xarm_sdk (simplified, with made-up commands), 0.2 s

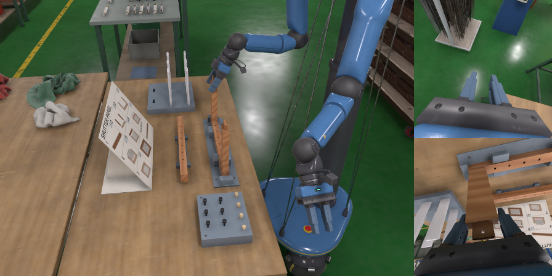R 426 -257 223, 47 -19 -86, 36 93 0, 65. L 508 563 172, 18 68 -71, 97 -25 0, 30. Base. Camera 1089 1025 982, -36 -73 -59, -89 46 -2
right.set_servo_cartesian([426.4, -257.5, 223.4, -179.8, 30.2, 158.8])
right.set_gripper_position(587)
left.set_servo_cartesian([507.9, 563.2, 172.5, 179.8, -44.8, 75.4])
left.set_gripper_position(271)
base.move(0.0, 0.0, 0.0)

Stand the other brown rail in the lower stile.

right.set_servo_cartesian([426.4, -257.4, 223.3, -179.8, 30.2, 158.8])
right.set_gripper_position(647)
left.set_servo_cartesian([508.1, 563.1, 172.3, 179.5, -44.9, 75.7])
